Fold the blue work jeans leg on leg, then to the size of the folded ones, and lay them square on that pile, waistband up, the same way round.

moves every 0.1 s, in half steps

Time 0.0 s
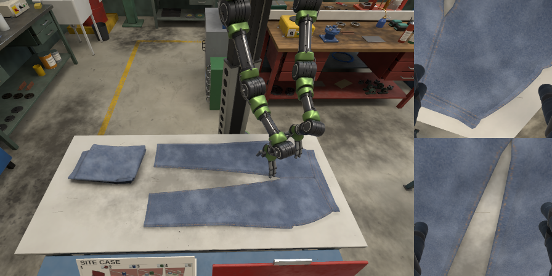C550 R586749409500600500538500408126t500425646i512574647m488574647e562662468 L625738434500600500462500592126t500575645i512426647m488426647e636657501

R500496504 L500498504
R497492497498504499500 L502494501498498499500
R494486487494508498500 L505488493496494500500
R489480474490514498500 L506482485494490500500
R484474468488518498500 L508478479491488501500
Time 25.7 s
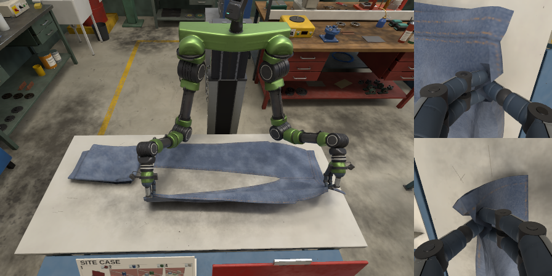C550 R436744363500596470498530596000t500493646i512504647m488505647e467740463 L660739373500596471502471404000t500509644i512497646m488497646e619739466

L501486515
hold
hold
hold
hold
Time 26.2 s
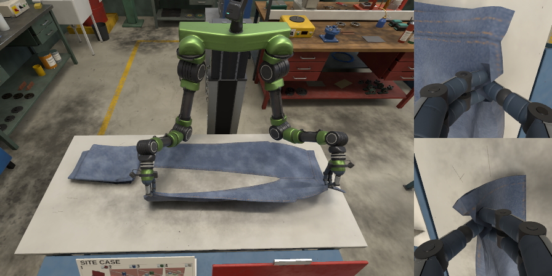C550 R436743364501595469497531595000t500493646i512504647m488505647e467741464 L660738374500595470502470405000t500509644i512497646m488497646e619739467

R499498504
hold
hold
hold
hold
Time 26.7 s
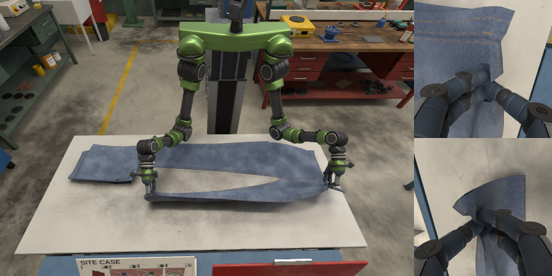C550 R436743364501595469497531595000t500493646i512504647m488505647e467741465 L660738375500595470502470405000t500509644i512497646m488497646e619739467

B494500500
B482500500
B468500500
B455500500
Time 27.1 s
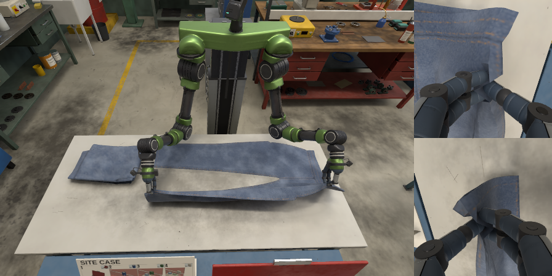C550 R436744370501595470497530595000t500493646i512504647m488505647e467741471 L660739380500596470502470405000t500509644i512497646m488497646e618739473

B445500500
B438500500
B435500500
B435500500
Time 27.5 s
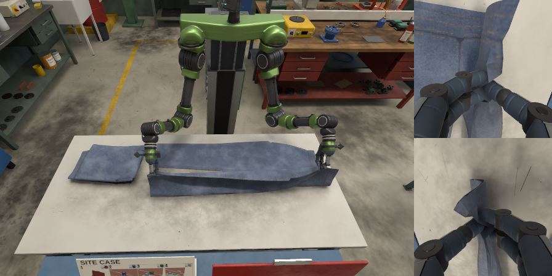C550 R435743396501595469497531595000t500493646i512504647m488505647e467741496 L659738406500595470502470405000t500509644i512497646m488497646e618739498

B438499500
B445499500
B455500500
B467500500
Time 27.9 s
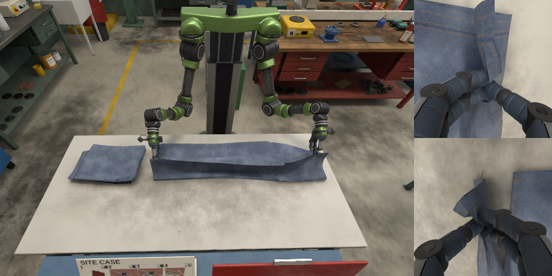C550 R434743420501595469497531595000t500493646i512504647m488505647e466741519 L658738430500595469502469405000t500509644i512497646m488497646e617739521

B480500500
hold
hold
hold
